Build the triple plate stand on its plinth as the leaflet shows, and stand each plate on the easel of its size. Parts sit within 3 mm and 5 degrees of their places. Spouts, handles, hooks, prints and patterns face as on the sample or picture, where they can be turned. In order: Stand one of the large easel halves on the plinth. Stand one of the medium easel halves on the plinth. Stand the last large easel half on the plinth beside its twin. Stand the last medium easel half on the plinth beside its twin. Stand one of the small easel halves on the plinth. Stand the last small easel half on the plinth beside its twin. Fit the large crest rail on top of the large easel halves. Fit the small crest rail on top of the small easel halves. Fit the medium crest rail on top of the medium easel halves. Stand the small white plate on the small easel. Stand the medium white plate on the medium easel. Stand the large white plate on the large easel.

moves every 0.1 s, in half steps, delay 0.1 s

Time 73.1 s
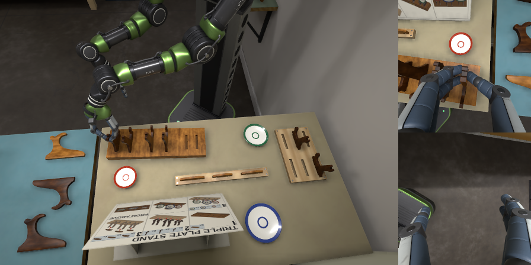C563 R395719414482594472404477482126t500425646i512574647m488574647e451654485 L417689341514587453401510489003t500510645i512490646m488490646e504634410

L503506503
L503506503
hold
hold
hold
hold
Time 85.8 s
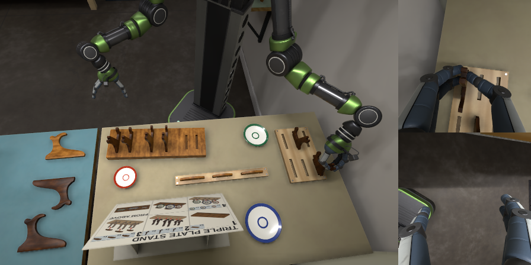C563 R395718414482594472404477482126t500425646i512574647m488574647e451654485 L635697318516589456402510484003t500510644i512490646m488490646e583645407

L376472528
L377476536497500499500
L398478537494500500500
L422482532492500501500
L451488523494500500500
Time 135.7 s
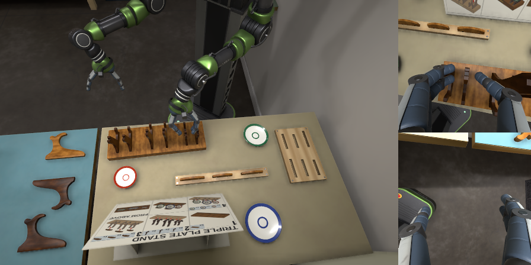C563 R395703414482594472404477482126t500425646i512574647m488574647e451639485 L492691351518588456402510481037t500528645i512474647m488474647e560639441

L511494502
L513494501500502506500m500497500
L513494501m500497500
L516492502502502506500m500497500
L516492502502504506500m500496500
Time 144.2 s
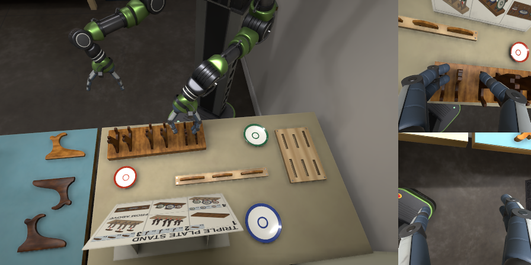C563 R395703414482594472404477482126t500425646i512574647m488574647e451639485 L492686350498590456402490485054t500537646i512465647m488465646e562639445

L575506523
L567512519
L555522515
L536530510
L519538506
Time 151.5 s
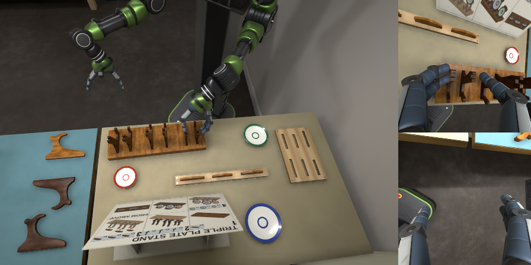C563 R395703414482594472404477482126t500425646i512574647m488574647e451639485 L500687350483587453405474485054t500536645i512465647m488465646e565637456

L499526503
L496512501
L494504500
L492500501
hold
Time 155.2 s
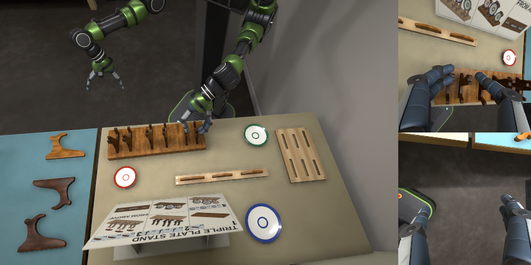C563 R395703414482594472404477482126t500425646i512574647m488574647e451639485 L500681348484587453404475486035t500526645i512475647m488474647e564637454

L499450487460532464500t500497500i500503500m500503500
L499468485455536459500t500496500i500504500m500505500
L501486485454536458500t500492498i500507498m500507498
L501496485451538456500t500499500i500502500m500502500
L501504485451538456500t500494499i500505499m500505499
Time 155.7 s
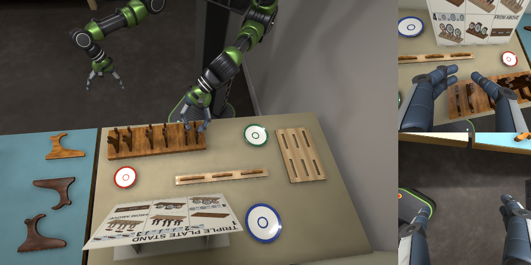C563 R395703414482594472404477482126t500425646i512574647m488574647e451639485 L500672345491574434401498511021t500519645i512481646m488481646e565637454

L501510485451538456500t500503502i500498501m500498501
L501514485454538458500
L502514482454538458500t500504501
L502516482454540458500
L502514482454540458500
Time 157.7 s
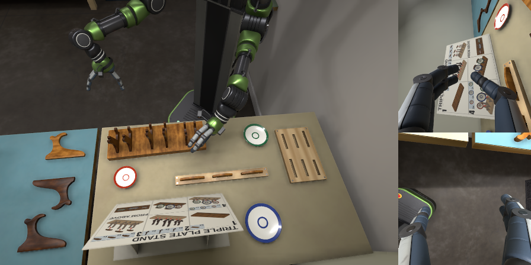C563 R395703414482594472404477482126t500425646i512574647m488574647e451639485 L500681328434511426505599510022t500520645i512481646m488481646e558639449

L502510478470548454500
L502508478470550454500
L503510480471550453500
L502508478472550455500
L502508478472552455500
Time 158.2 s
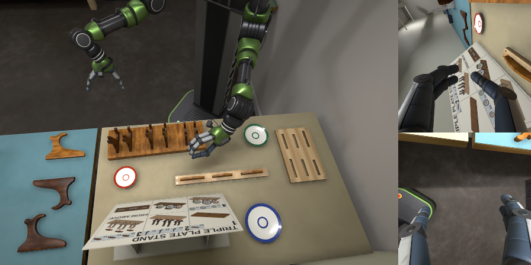C563 R395703414482594472404477482126t500425646i512574647m488574647e451639485 L500683324417521448535592482022t500520645i512481646m488481646e556640439

L502508478472552455500
L502508478473552452500
L500508478475552452500
L498506477476552454500
L498506477476552454500
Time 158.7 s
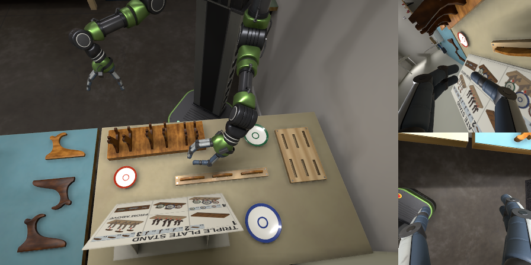C563 R395703414482594472404477482126t500425646i512574647m488574647e451639485 L500686320413544475550569448022t500520645i512481646m488481646e554639427

L498506477478552453500
L498506479478554453500
L498510479480554452500
L497514480480554452500
L497520480480552452500
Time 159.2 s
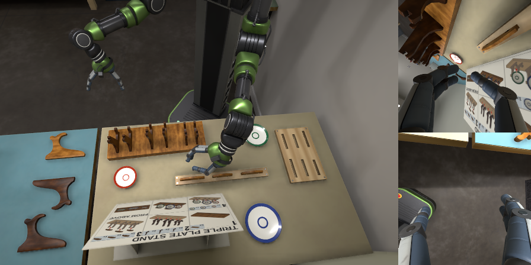C563 R395703414482594472404477482126t500425646i512574647m488574647e451639485 L500688315427568497544544421022t500520645i512481646m488481646e551637416

L495528481480552452500
L497544480480552452500
L495566481480552452500
L495586482482546460500
L496604489486536469500
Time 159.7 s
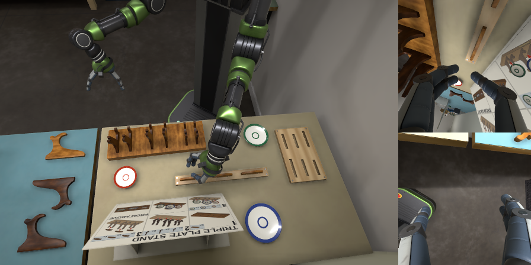C563 R395703414482594472404477482126t500425646i512574647m488574647e451639485 L499696311454589508522520404022t500520645i512481646m488481646e546634406

L500604494490522480500
L502588499
L503558501497504497500
L501532504
hold
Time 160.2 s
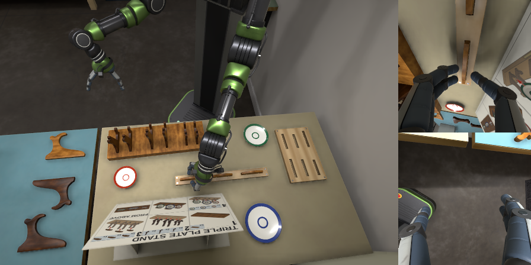C563 R395703414482594472404477482126t500425646i512574647m488574647e451639485 L499715309469595509508512401022t500520645i512481646m488481646e542631399

L501502502
hold
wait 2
L503500503t500496500i500503500m500504500
L504500505t500495500i500504500
L504500505500498500500i500504500m500504500
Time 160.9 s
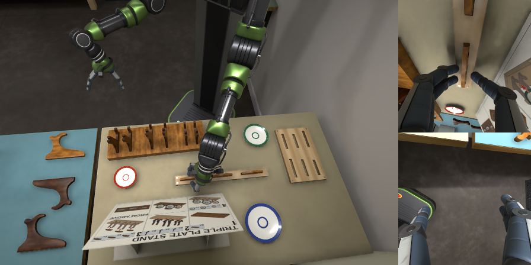C563 R395703414482594472404477482126t500425646i512574647m488574647e451639485 L499717309469595509507512401021t500519645i512481646m488481646e542631399

Lt500495500i500504500m500504500
Lt500495500i500504500m500504500
Lt500495500i500504500m500504500
Lt500495500i500504500m500505500
Lt500495500i500505500m500505500
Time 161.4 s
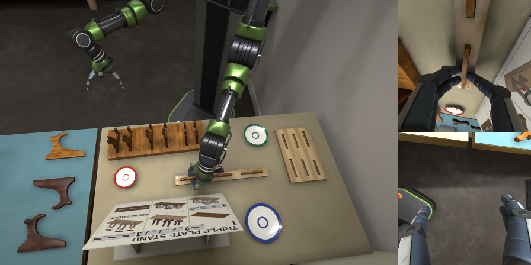C563 R395703414482594472404477482126t500425646i512574647m488574647e451639485 L500717310469595509508512401007t500512645i512488646m488488646e542631399

Lt500495498i500504499m500504499
L501496502t500484491i500512494m500512494
L501484502t500474483i500521489m500521489
L500464504t500471481i500523487m500523487
L492436512i500524487m500524487
L479412523t500473483
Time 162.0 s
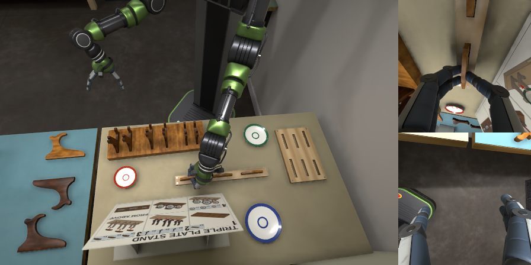C563 R395703414482594472404477482126t500425646i512574647m488574647e451639485 L500715310469595509508512401001t500508644i512490646m488490646e542631400

L461396543i500524488
L443388558
L431390571
L421394579500498500500
L416400583
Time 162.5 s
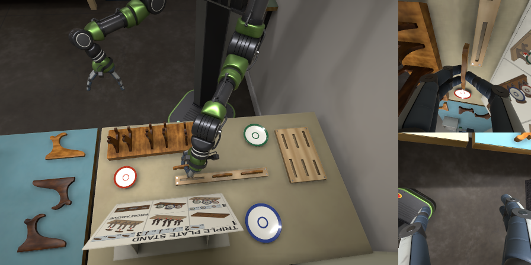C563 R395703414482594472404477482126t500425646i512574647m488574647e451639485 L492696318469595508508511401001t500508644i512490646m488490646e543635409

L414404584
L413408587
L411414587
L413430587502498499500
L419450580
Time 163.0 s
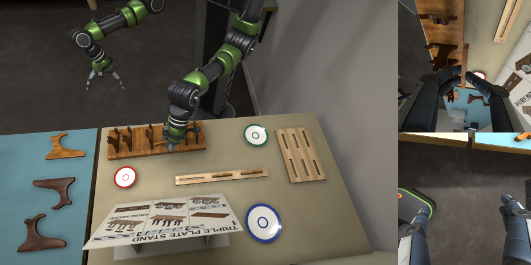C563 R395703414482594472404477482126t500425646i512574647m488574647e451639485 L474677334469595507510511401001t500508644i512490646m488490646e540636416

L441482559
L467508536
L487518516
L498514505501500502500
hold
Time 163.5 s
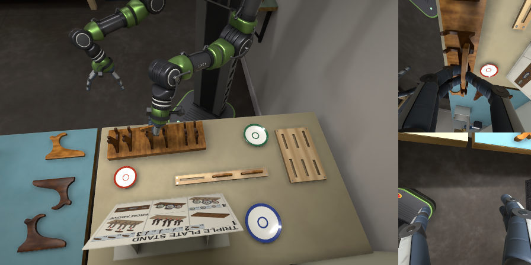C563 R395703414482594472404477482126t500425646i512574647m488574647e451639485 L463673345470595508511511401001t500508644i512490646m488490646e537636418

hold
hold
L504502500503502501500
L504506499505504502500
hold
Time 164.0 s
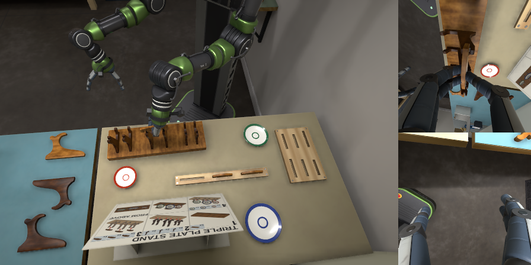C563 R395703414482594472404477482126t500425646i512574647m488574647e451639485 L463674345469595508510512401001t500508644i512490646m488490646e537636419

L504504499503502503500
L504504500
L503506501
L501508504t500474484i500524487
L501510502
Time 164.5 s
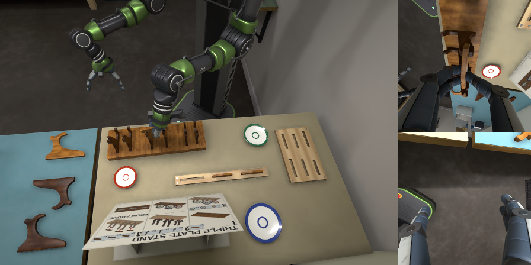C563 R395703414482594472404477482126t500425646i512574647m488574647e451639485 L463675345468594511509514401001t500508644i512490646m488490646e538636418

L501510502
L503512501
hold
hold
hold
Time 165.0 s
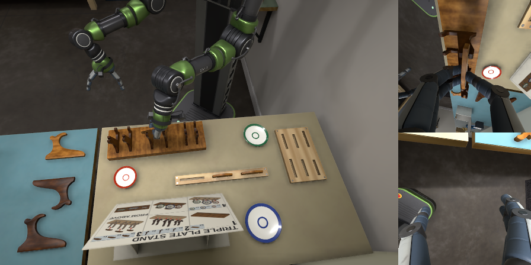C563 R395703414482594472404477482126t500425646i512574647m488574647e451639485 L463677345468594511509514401001t500508644i512490646m488490646e538636418

hold
L503510501
L503518503
L503524503
L503526503
L503528501
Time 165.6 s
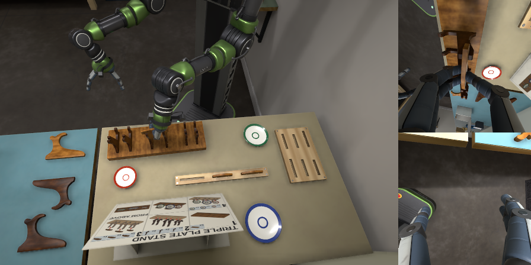C563 R395703414482594472404477482126t500425646i512574647m488574647e451639485 L463678345468594510509514401001t500508644i512490646m488490646e538636418

L503524501m500525486
L504522500
L505522502501498497500
L505518502t500473483i500523488m500524488
L503510503
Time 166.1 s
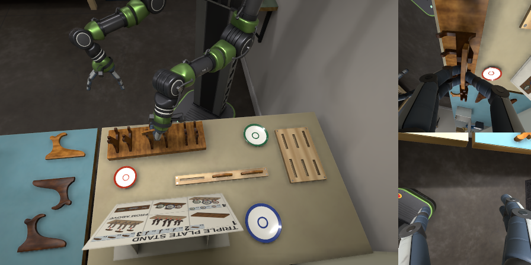C563 R395703414482594472404477482126t500425646i512574647m488574647e451639485 L463680345467594510509514401001t500507643i512489646m488489646e538636418

L503504503
L503500503
L503500503
L503500503500500500500
hold
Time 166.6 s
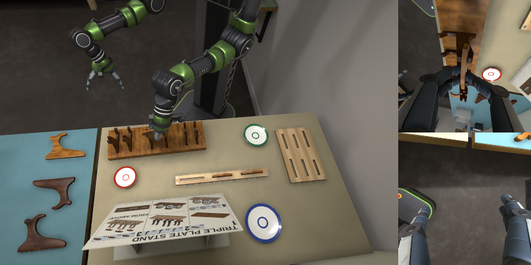C563 R395704414482594472404477482126t500425646i512574647m488574647e451639485 L463680345468594511509514401001t500507643i512489646m488489646e538636418

hold
Lt500479488i500518492m500518492
L503500501t500493497i500506498m500507498
Lt500501500i500499500m500499500
Lt500502500i500498500m500498500
Lt500503500i500497500m500497500
Lt500503500i500496500m500496500
Lt500509501i500494500m500494500
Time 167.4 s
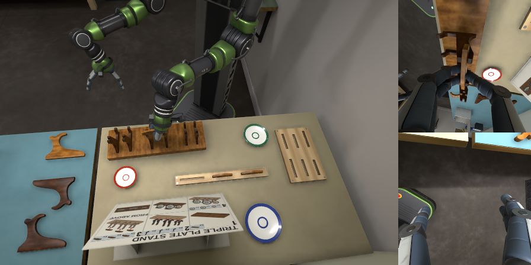C563 R395703414482594472404477482126t500425646i512574647m488574647e451639485 L463680345468594511509514401007t500511644i512486646m488486647e538636419

Li500496500m500496500
hold
Lt500503501i500499500m500499500
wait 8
L503496501
L503482501
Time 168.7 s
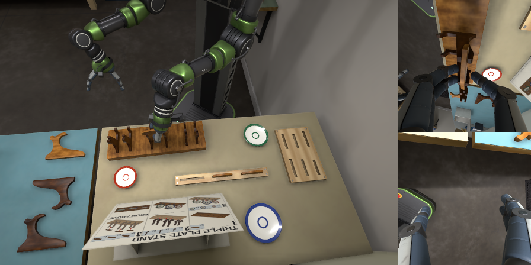C563 R395703414482594472404477482126t500425646i512574647m488574647e451639485 L463680345468594511509514401021t500520646i512481646m488481647e538636419

L506466500
L528454489501500497500
L557454476500502494500
L589476460500502489500
L613504448501502485500
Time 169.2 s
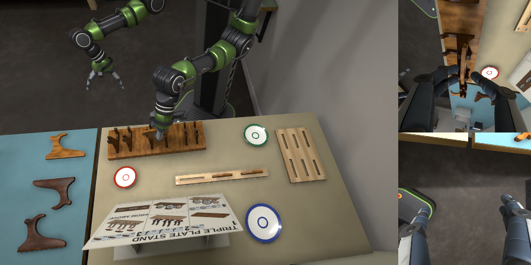C563 R395703414482594472404477482126t500425646i512574647m488574647e451639485 L465675344469594511510514402021t500520646i512481646m488481647e538636418

L626530443500502483500
L632546441500500483500
L630554442500502483500
L628560443500500483500
L626562443500502483500
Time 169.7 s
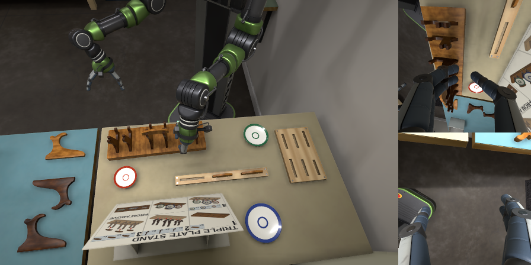C563 R395703414482594472404477482126t500425646i512574647m488574647e451639485 L490679332479597512510514401021t500520646i512481646m488481647e543637417

L625566446500502483500
L622572445498502484500
L619578448498500484500
L612586451499500485500
L603594456499500485500
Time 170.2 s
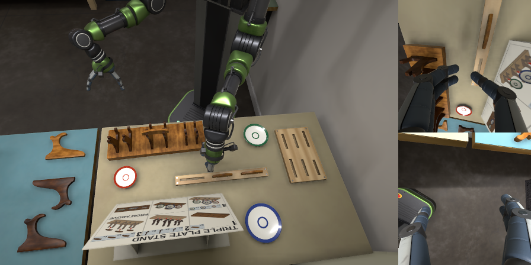C563 R395703414482594472404477482126t500425646i512574647m488574647e451639485 L515693321490599512510513401021t500520646i512481646m488481647e547636413

L581598465
L557596476499502492500
L532582488
L514562497
L504538500497500499500
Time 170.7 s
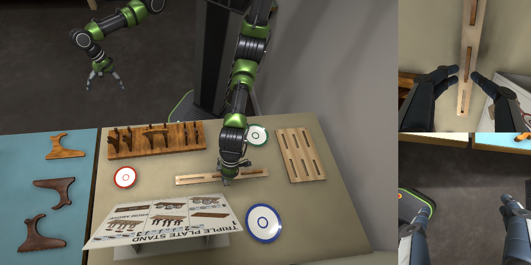C563 R395703414482594472404477482126t500425646i512574647m488574647e451639485 L531712314497599513510513401021t500520646i512481646m488481647e548634406

hold
hold
hold
hold
Lt500494500i500504500m500505500
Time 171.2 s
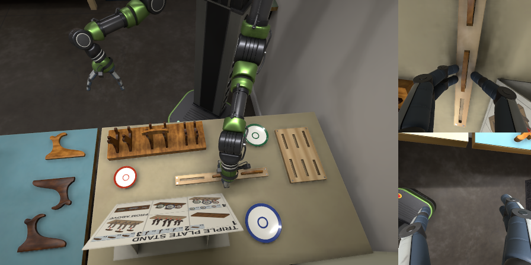C563 R395703414482594472404477482126t500425646i512574647m488574647e451639485 L531717313498599512510512401021t500520646i512481646m488481647e548634405

hold
Lt500494500i500504500m500505500
Lt500494500i500504500m500505500
Lt500494500i500504500m500505500
Lt500494500i500504500m500505500
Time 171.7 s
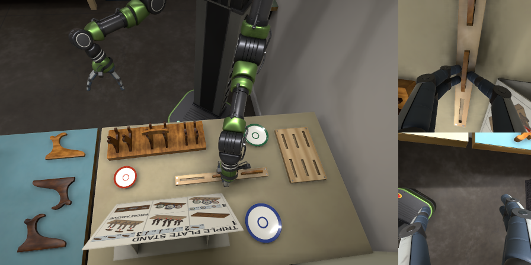C563 R395703414482594472404477482126t500425646i512574647m488574647e451639485 L531717313498599512511512401010t500513646i512486646m488487647e548634405

Lt500499500i500505500m500501500
Lt500498499i500501500m500502499
Lt500486493i500509496m500511495
Lt500475486i500517492m500519491
Lt500469480i500523488m500525487
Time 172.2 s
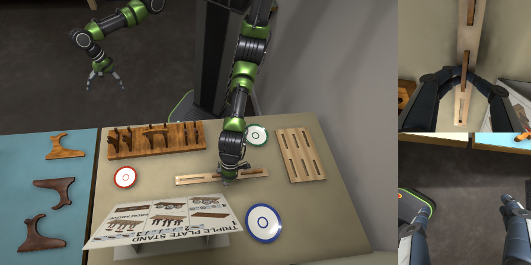C563 R395703414482594472404477482126t500425646i512574647m488574647e451639485 L531717313498599512511512401004t500510646i512489647m488489647e548634405

Li500523488
L501490502m500525487
L499472503t500472482
L490450512
L475428531
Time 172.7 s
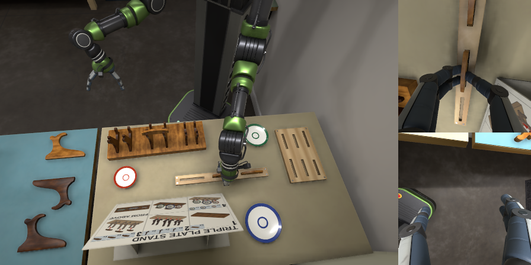C563 R395703414482594472404477482126t500425646i512574647m488574647e451639485 L531715313498599512511512401001t500507644i512489646m488489646e548634406

L454414554500498500500
L437406575
L423406589
L415410597500498500500
L410416601
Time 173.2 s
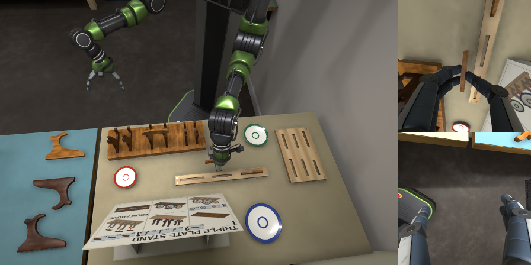C563 R395703414482594472404477482126t500425646i512574647m488574647e451639485 L520698325498599511511511401001t500507644i512489646m488489646e548637417

L407420604502496499500
L409430603
L412444600
L429468583500498500500
L451498557
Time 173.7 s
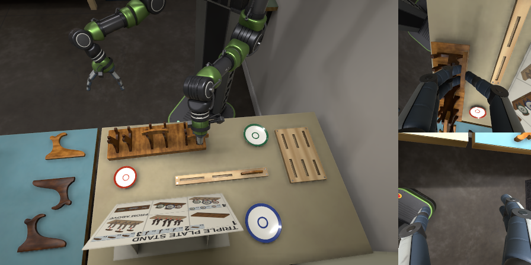C563 R395703414482594472404477482126t500425646i512574647m488574647e451639485 L502684345498599511513511401001t500507644i512489646m488489646e549639427

L475516531
Lt500473483i500524487
L500510504503500501500
hold
hold
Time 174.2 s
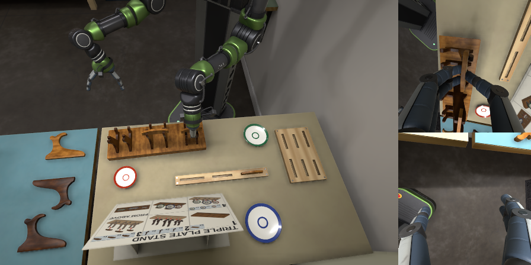C563 R395703414482594472404477482126t500425646i512574647m488574647e451639485 L497686350498599511514511402001t500508644i512489646m488489646e549639429

hold
L502502499503500501500
L503504497505500502500
L502506495
hold
L502504499
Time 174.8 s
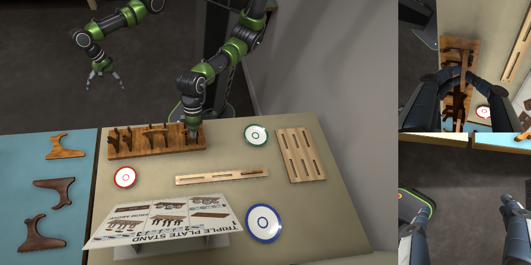C563 R395703414482594472404477482126t500425646i512574647m488574647e451639485 L498686350497599513514514402001t500508644i512489646m488489646e549639428

L501506502
L501508502
L501510502
L501510502
L503510501
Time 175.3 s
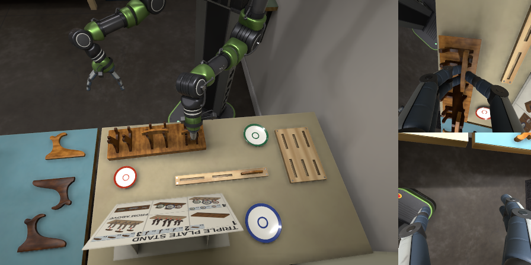C563 R395703414482594472404477482126t500425646i512574647m488574647e451639485 L497688350497599514514514402001t500508644i512489646m488489646e549639428

L503510501
hold
hold
hold
L501510502m500526486
L501518502
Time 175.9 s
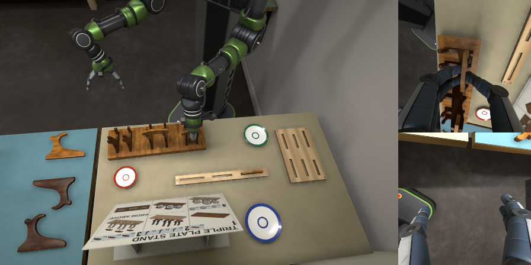C563 R395703414482594472404477482126t500425646i512574647m488574647e451639485 L497689350497599514514514402001t500508644i512489646m488489646e549639428

L501524504
L503524503
L504528505
L503524503
L504522505
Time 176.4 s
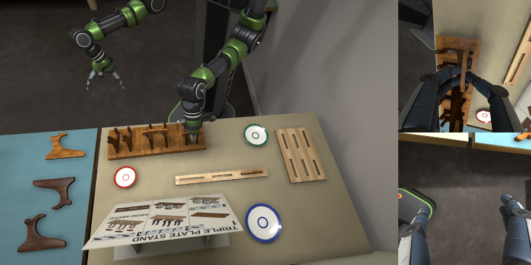C563 R395703414482594472404477482126t500425646i512574647m488574647e451639485 L498692350497599514514514402001t500507644i512489646m488490646e549639428

L504522505
L503516503t500472482i500523489m500524488
L503510503
L503504503
L503500503
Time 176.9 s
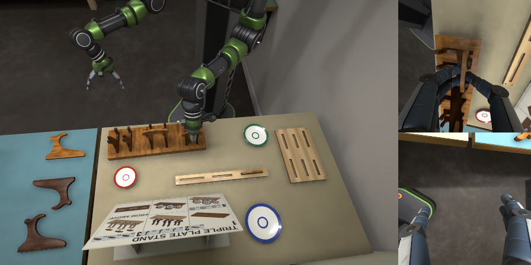C563 R395703414482594472404477482126t500425646i512574647m488574647e451639485 L497692350497599513513514402001t500507644i512489646m488489646e549639428

L503500503
L503500503
hold
hold
R498504518 L501500502t500485492i500512495m500513495
R493512537 Lt500499500i500501500m500501500
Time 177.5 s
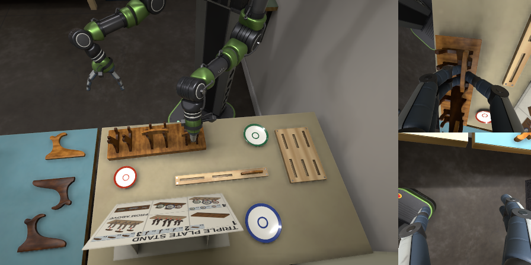C563 R395703414482594472404477482126t500425646i512574647m488574647e451639485 L498692350497599514514514402001t500507644i512489646m488489646e549639428

R484524570 Lt500501500i500499500m500499500
R477534597 L501500502t500502500i500497500m500497500
R472540613 Lt500503500i500497500m500496500
R474542617 Lt500508500i500493500m500493500
R478534598 Lt500510500i500492500m500493500
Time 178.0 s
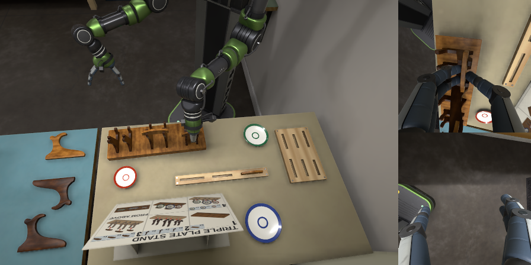C563 R391708427483594472404477482126t500425646i512574647m488574647e454639489 L498692350497599514514514402007t500511645i512486646m488487646e549639428

R485526574 Lt500507500i500492500m500493500
R491514544 Li500498500
L500496500t500501501i500502501m500500501
L502482499
L507466502i500502500m500502500
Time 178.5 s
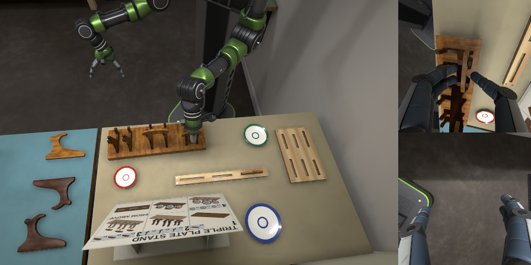C563 R388713441482594472404477482126t500425646i512574647m488574647e457640491 L497692350497599514514514402023t500520645i512479646m488479646e549639428

L529446508500502504500
R503498501 L557434515498502507500
L588424524497502510500
L607420528497502510500
L612424530497502510500
